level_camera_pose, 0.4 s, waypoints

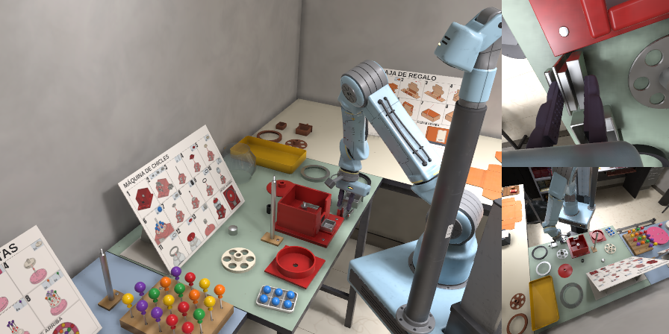R 303 877 1263, -15 96 -21, -81 0 59, 22. Base. Camera 918, 0 50 86, 100 0 0
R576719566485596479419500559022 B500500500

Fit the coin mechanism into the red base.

R579695548486597478416500555000
